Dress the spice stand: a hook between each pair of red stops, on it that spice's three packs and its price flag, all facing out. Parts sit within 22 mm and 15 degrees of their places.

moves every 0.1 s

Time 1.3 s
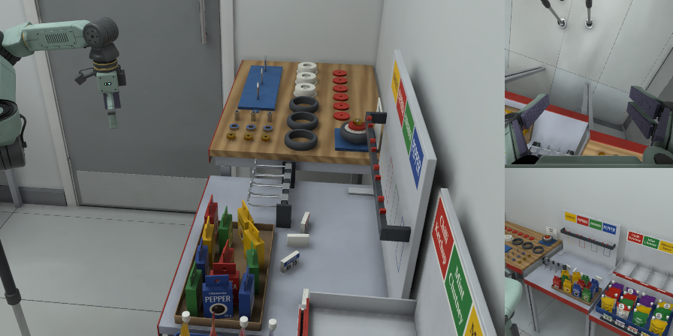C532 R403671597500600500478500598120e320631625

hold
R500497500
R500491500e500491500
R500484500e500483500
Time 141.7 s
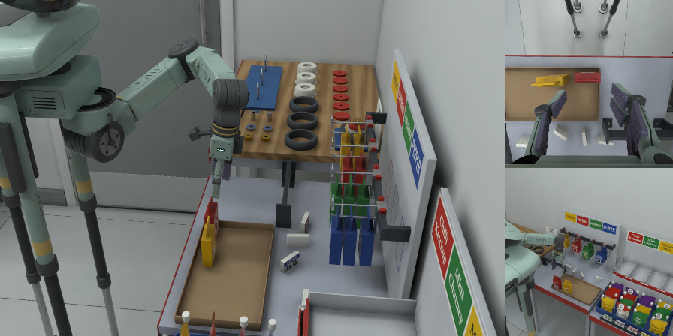C532 R477687534486599502513500599074e456637618

R490515499
R496508499
R499502499500500501500
hold
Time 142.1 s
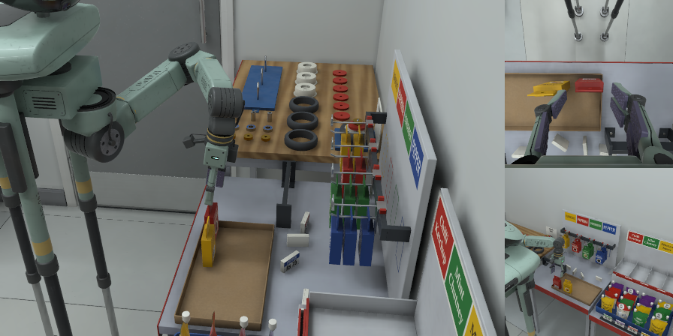C532 R474691534484599502513500599074e456639618

hold
hold
R500509501
R500519501e500505501
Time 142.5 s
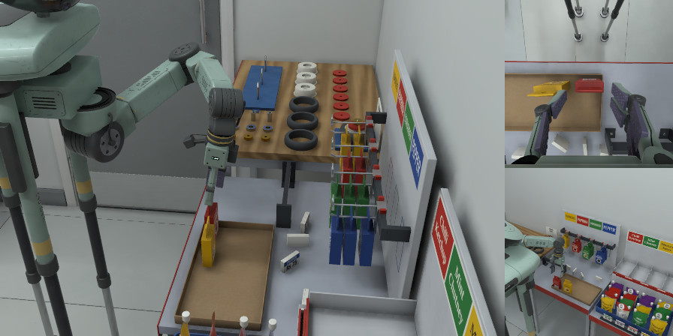C532 R474692534483599502513500599074e456640618

R500528501
R500531500
R500528500
R499522500
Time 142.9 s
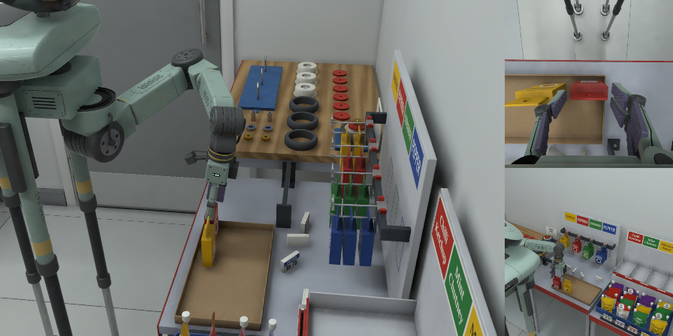C532 R474704534483599502513500599074e457644619

R500512500
hold
hold
R500500500500500500486
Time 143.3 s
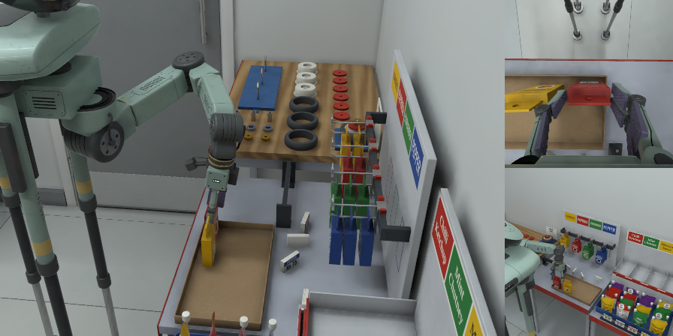C532 R474707534483599502513500599074e457646619

hold
hold
hold
hold
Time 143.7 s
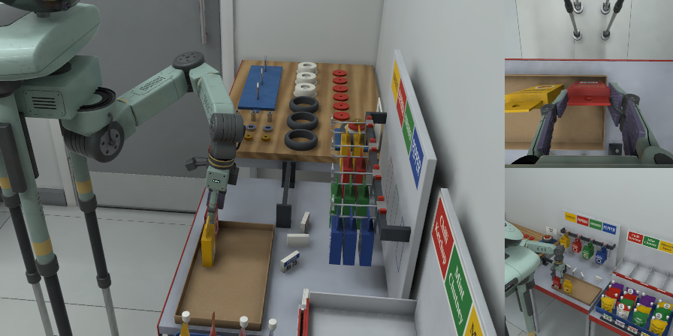C532 R474707534483599502513500599063e457646619

hold
R500501500500500500496
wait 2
R500489500
R502477500500498500500
R508466501500489500500
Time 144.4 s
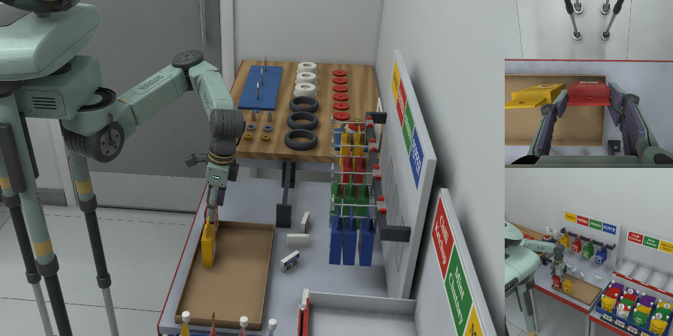C532 R475703534484599502512500599063e457644619

R515464501500478500500
R521471501500469500500
R525481502500464500500
R527487502500461500500e492482499
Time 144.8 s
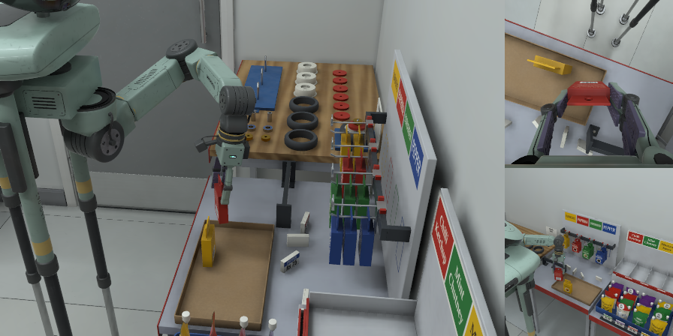C532 R482691535484599495472500596063e454636619

R528490502500461500500e492481499
R527491502500462500500e493484499
R528491502500461500500e499499500
R528491502500460500500e500501500
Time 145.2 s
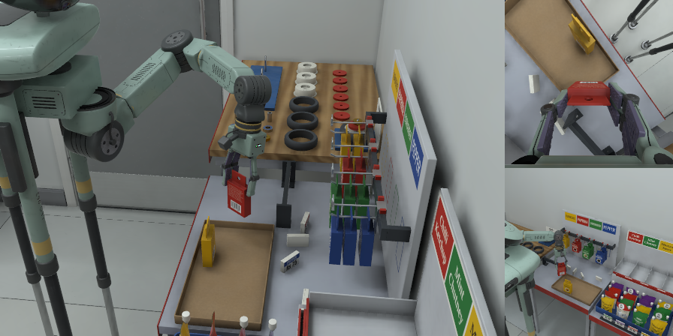C532 R494687535488599488426500567063e452631619

R528490502500460500500e500497499
R527490503500461499500e502500499
R527491502500461499500e502498498
R528491502500460500500e503496496
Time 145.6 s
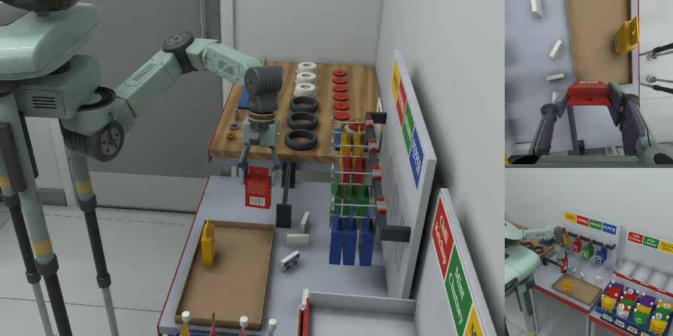C532 R505683536497599483401500516063e452631618

R527491502501461500500e505497495
R528490503500460500500e507499494
R527491503500461499500e509502494
R527490503500461499500e508496492
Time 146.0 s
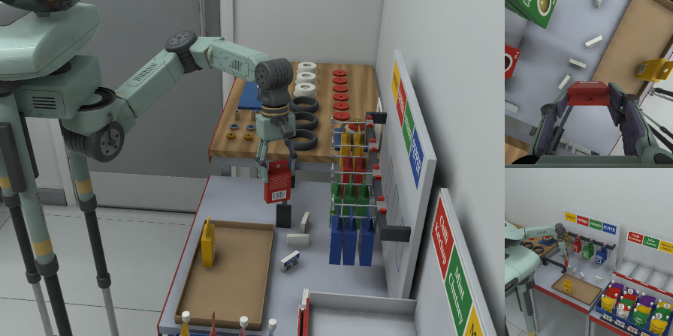C532 R517679537506599484408499461063e455630616

R528490502500460499500e512500490
R527491503500461500500e512497488
R527491503500461500500e515502487
R527490503501461500500e515499485
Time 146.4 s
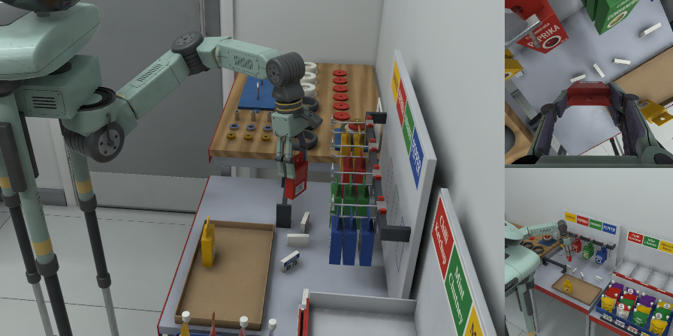C532 R528675538513599490442499418063e460630611

R528491502500461500500e514492482
R527493501500469499500e512489481
R525495501500478499500e513498484
R517498500501489499500e512507490
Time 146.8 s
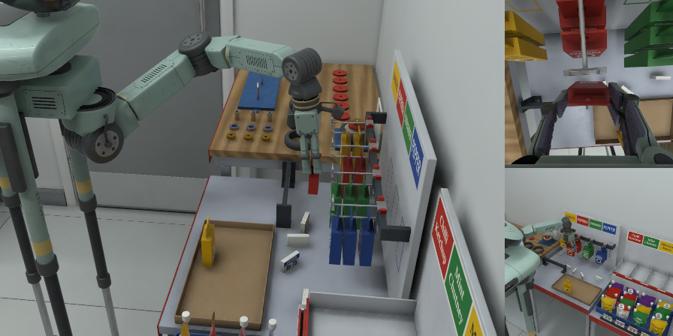C532 R539672539516599497483500401063e466628604

R509500499e508509496
Re503506500
hold
hold
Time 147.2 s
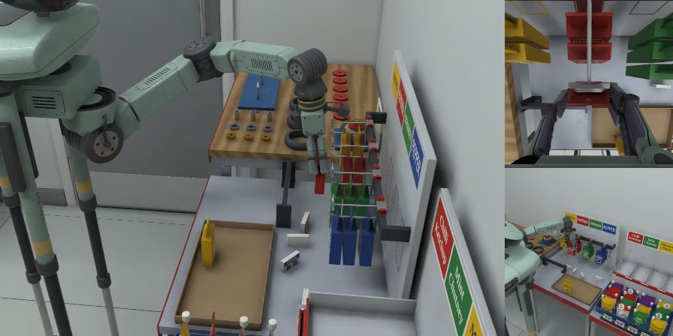C532 R541672539517599498487500401063e468630603

R506500499500500501500
R511500498
R514500498
R513501498
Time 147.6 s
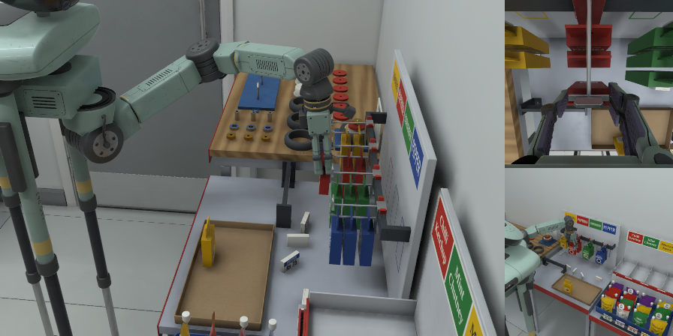C532 R545673538516599498487500401063e471630600

R513502499
R512505498
R508505499
R503504499
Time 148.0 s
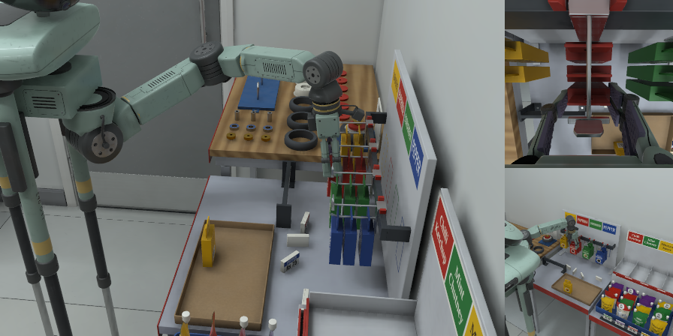C532 R550674538516599498487500401063e473632597

hold
hold
hold
R500500500500500500511
hold
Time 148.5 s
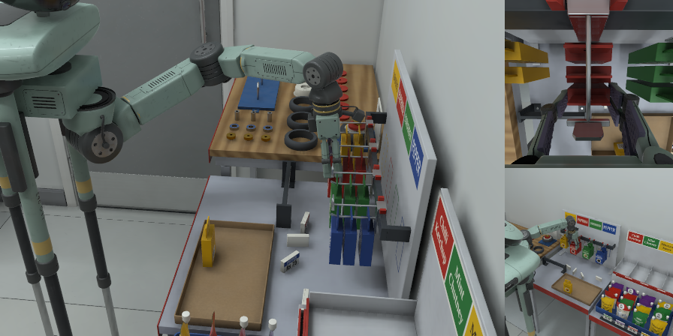C532 R550674537516599498487500401064e473632597

hold
hold
hold
hold
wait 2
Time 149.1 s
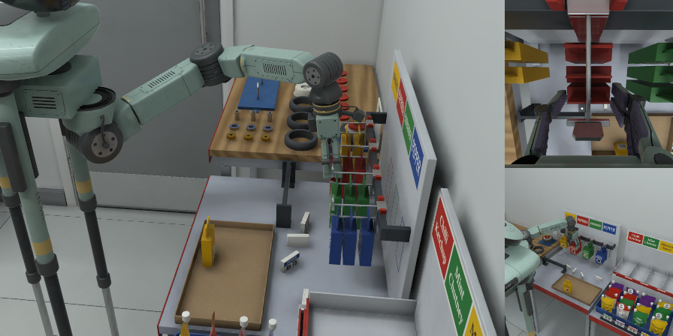C532 R550674537516599498487500401074e473632597

R489500502
R477500503
R463501502
R455502498
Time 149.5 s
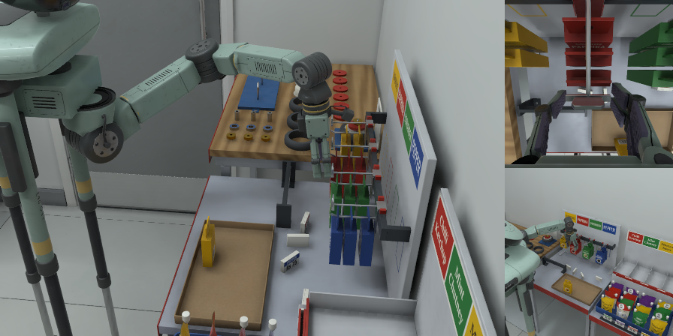C532 R541675538517599498487500401074e469631602

R451505490
R450507484500499501500
R450508479
R451508478499499501500
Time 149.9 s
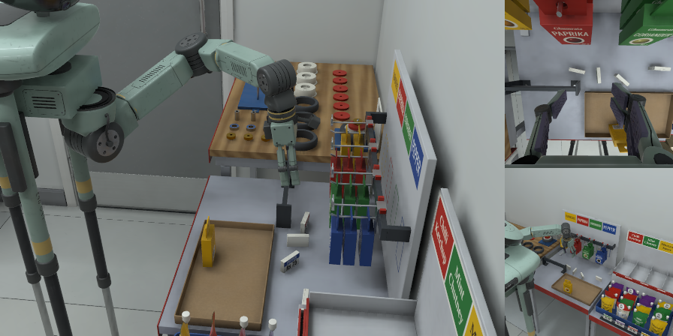C532 R521677533517599498488500401074e462629609

R451508478499499501500
R451509479500498501500e497499502
R450509478e506511500
R450509477e510512497
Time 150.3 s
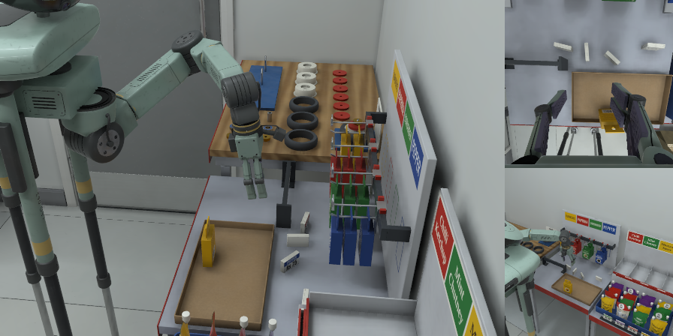C532 R500681524517599498490500401074e461629610

R452508478500499501500e508502494
R451509478
R451509478500499500500
R455510480e514499484
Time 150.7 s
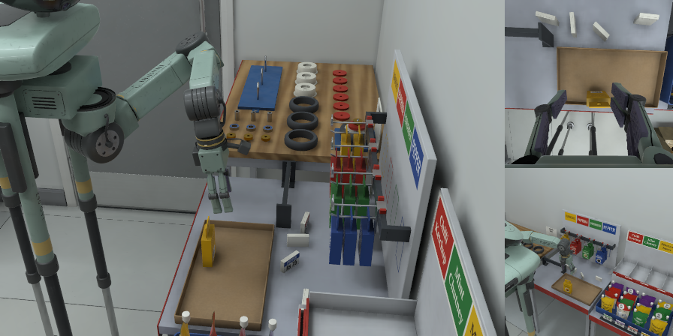C532 R481684515517598499491501400074e464627606

R466514485499499501500e518513486
R479519491e516518490
R491515496
R497507498
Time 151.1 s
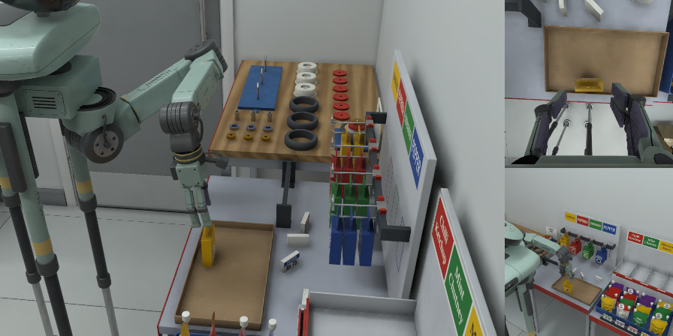C532 R471690511517599499492500400074e469632602

hold
hold
hold
R501509500
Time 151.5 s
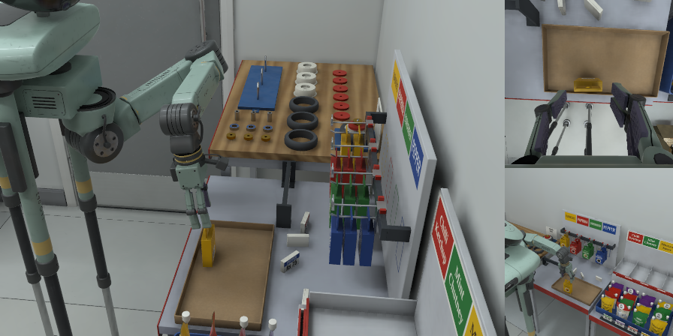C532 R470691511516599498492500400074e470632602

R501519500
R501528500
R501531500
R500529500
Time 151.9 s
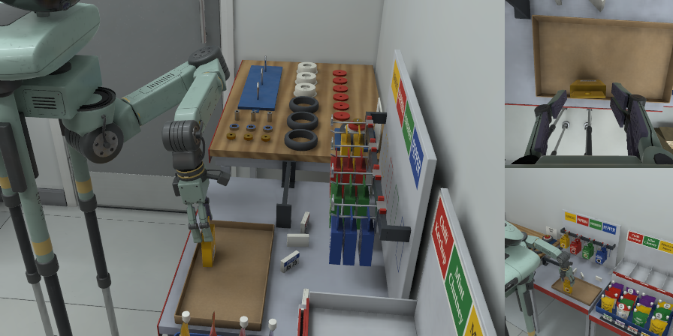C532 R471703511516599498492500400074e471636601

R500522500
R500512500
hold
hold
R500500500500500500486
